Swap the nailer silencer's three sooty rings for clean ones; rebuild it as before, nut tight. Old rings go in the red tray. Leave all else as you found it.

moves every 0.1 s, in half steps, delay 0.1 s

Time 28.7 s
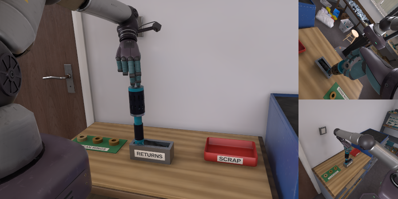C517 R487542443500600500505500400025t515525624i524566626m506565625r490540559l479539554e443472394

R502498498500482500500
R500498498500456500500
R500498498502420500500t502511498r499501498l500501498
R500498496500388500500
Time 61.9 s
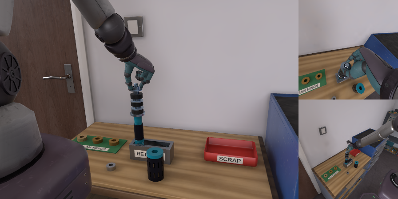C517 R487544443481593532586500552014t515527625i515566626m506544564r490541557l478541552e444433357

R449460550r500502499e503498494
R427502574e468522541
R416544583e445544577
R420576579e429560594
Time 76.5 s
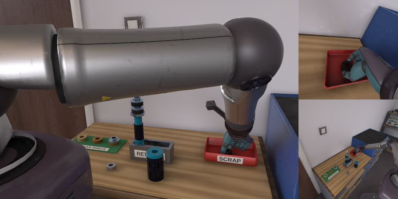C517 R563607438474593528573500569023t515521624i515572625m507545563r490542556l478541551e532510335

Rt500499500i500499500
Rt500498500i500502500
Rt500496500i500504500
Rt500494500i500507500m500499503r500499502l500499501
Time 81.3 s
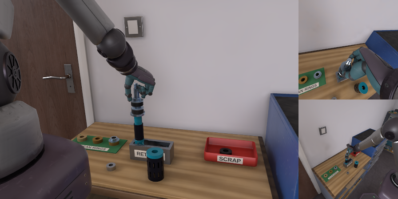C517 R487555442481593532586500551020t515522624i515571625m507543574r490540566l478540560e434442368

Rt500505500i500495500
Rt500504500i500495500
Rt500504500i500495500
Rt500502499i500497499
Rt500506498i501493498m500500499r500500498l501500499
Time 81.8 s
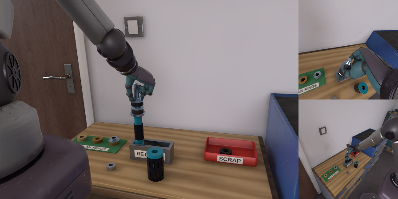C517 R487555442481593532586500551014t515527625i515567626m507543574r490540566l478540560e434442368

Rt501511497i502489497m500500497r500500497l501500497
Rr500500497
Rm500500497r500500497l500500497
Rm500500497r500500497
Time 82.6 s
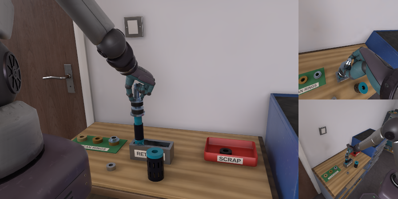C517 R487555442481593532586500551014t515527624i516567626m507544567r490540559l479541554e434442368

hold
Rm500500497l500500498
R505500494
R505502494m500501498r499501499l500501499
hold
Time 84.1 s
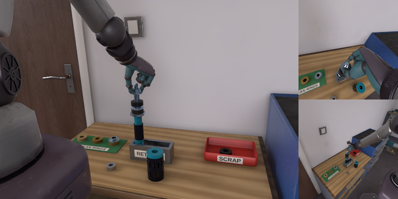C517 R487544442480593532586500551014t516527624i516567626m507545563r490543556l478542551e448431354

R455454532
R429496552
R412534564e448528561
R405558568e428542580
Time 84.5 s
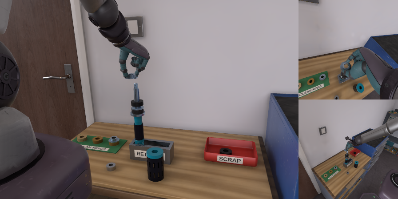C517 R482536446481593532586500551014t516527624i516567626m507545563r490543556l478542551e451430350

R408572564e416554587
R412582560e414564586
R416588559e412572582
R421594555e414580578
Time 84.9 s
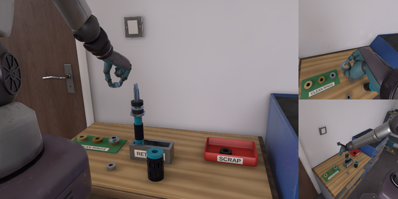C517 R467547458480593532586500551014t516527624i516567626m507545563r490543556l478542551e439437364

R427600554e415588574
R431604548e419596569
R438610544e422602563
R444614539e426610557
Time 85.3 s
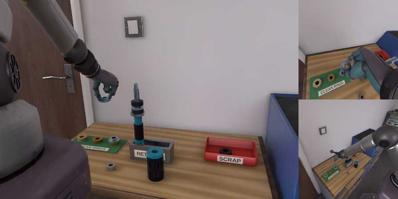C517 R453565468481593532586500551014t516527624i516567626m507545563r490543556l478542551e422455379

R455620532e429616552
R466620523e434618544
R479602512e443604531
R492578503
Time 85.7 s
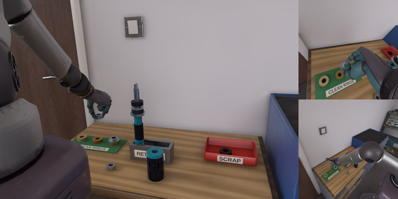C517 R445585474481593532586500551014t516527624i516567626m507545563r490543556l478542551e411474387

R498546500
hold
hold
hold
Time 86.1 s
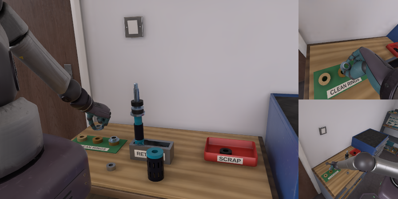C517 R444593474481593532586500551014t516527624i516567626m507545563r490543556l478542551e408480388

hold
R494510495
R491524493500498500500
R487540493
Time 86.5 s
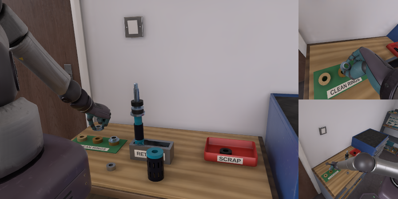C517 R444594474481593532586500551014t516527624i516567626m507545563r490543556l478542551e408480388

R491546493
R494542495
R498536496
R500522498
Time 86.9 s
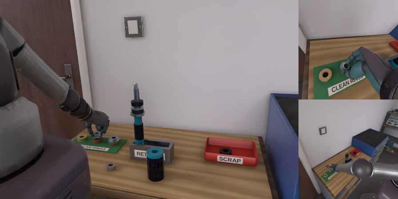C517 R442601473480593532585500552014t516527624i516567626m507545563r490543556l478542551e403488388

hold
hold
hold
Ri501489497
Rt500507498i500493498m500500503r500499502l501499501
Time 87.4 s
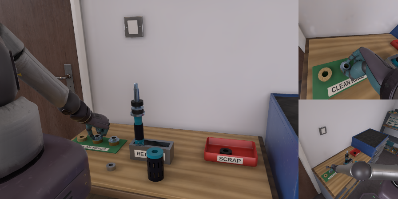C517 R442604474480593532585500552014t516527624i516567626m507545563r490543556l478542551e402491388

Rt500500499i500500499m500499506r500499504l500499503
Rt499495500i499505500m499501508r500497507l501497506
Rt499494500i499506500m499499509r500498507l501498506
Rr500499505l500499504
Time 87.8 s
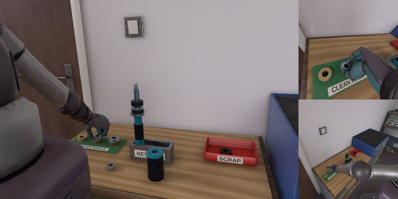C517 R442604474480593532585500552018t515524624i515570625m506544570r490541562l479539556e402491388

Ri500502500l500500502
Rr500500502l500500501
R502494496r500500501
R502472496
R505442494t500494501i500506500
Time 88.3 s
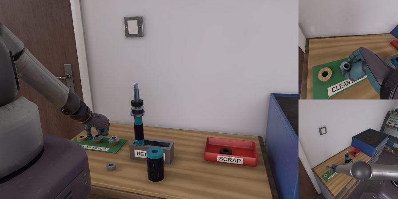C517 R442603473480593532585500552023t515521624i515573625m506543574r490540566l479539559e402491388

R513406489t500492501i500508500
R526382480t500493500
R539368471
R547366464e566370460
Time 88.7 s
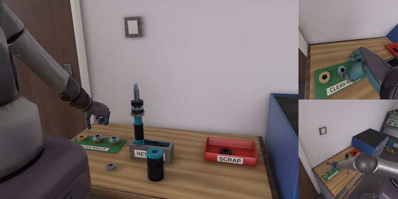C517 R444589472480593532585500552034t515513625i515581625m506543574r490540566l479539559e406478386

R558370459
R565374454
R571378450
R573380448
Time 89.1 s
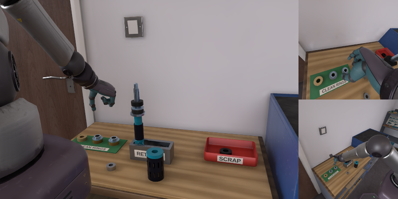C517 R454567466480593532585500552035t515512624i515581625m506543574r490540566l479539559e417458379

R577384445
R580388443e608410416
R584392439e603422407
R588396438e599432403
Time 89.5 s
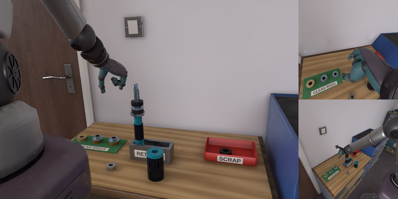C517 R466549457480593532585500552035t515512624i515581625m506543574r490540566l479539559e435440366

R592404434
R592418434
R582456441
R563492454
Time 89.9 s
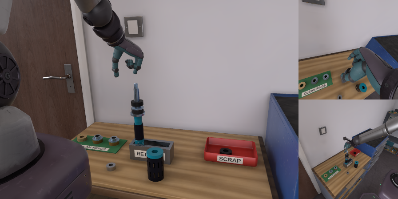C517 R483533446480593532585500552035t515512624i515581625m506543574r490540566l479539559e452429347

R539530471
R519546488
R507540495
hold
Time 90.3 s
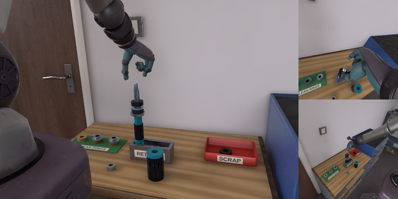C517 R487538443480593532585500552035t515512624i515581625m506543574r490540566l479539559e452430350

hold
R500500496
hold
hold
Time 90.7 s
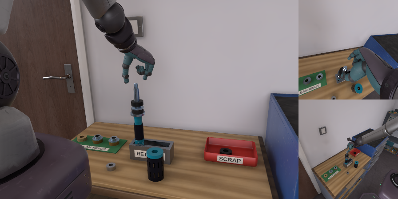C517 R487539443480593532585500552035t515512624i515581625m506543574r490540566l479539559e451430351

hold
R500512498
R500530498
R500552498
R500566498
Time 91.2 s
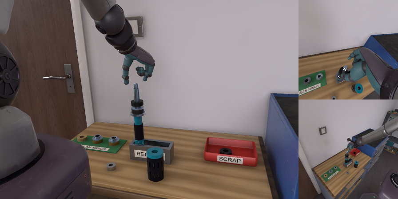C517 R487542443480593532585500552035t515512624i515581625m506543574r490540566l479539559e447432356

R500574496e408562586
R500572496
R502560496
R502544498
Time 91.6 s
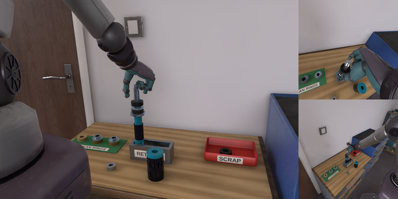C517 R487553443480593532585501552035t515512624i515581625m506543575r490540566l479539559e436440366

R502524498
hold
hold
Rt500506500i500495500
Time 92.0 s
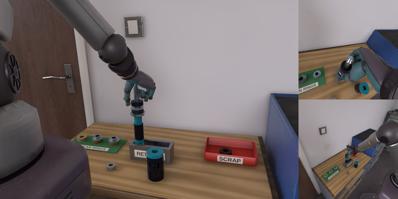C517 R487559443480593532585500552035t515512624i515581625m506543574r490540566l479539559e430446372

hold
Rt500505500i500495500
Rt500504500i500495500
Rt500504500i500495500
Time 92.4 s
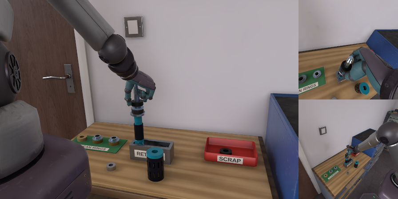C517 R487559443480593532585500552027t515518624i515577626m506543574r490540566l479539559e430446372

Ri500495500
Rt500499500i500499500
Rt500504499i500495499m500500499
Rt501509498i501491498m501500497r500500497l500501498
Rt501512498i501489498l501500497
Rm500500497r500500497l501501497
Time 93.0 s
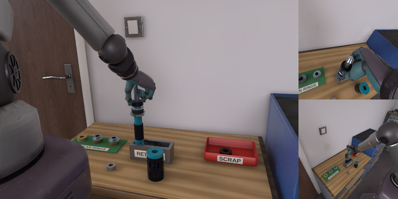C517 R487559443480593532585500552022t515520624i515572625m506543573r490540565l478539559e430446372

Rt501511498i501488498m500500497r500500497l501501498
Rm500500497r500500497l501500498
Rm500500497r500500497l500500498
hold
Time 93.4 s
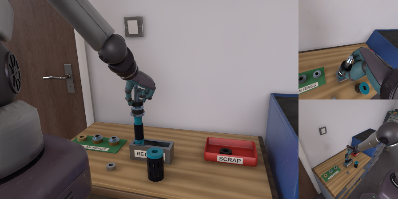C517 R487559443480593532585500552022t515521624i515572625m506543569r490540561l479540555e430446372

Rm500500497r500501497l500500498
hold
R502486496m500500497l500501498
R502462496m500501498r500501498
R500432496
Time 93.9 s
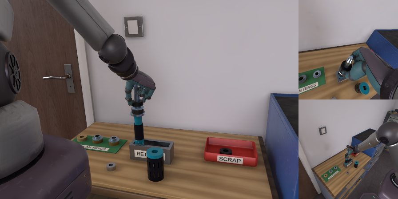C517 R487558443480593532585500552022t515521624i515572625m506543564r490541557l479541552e432444371

R500410496
R504396498500502500500m500501499r499502499l500501499e617422388
R512396499500506500500e615436390
R530412497500512500500e588460418
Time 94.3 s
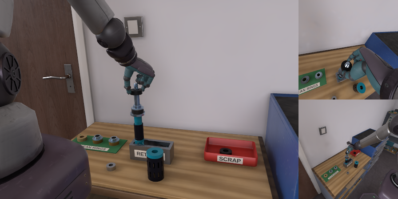C517 R487544443481593532586500551022t515521624i515572625m506545563r490543556l478542551e447432355

R563448496500520500500e558484461
R593486496500528500500
R617520497500534500500
R627540496500538500500
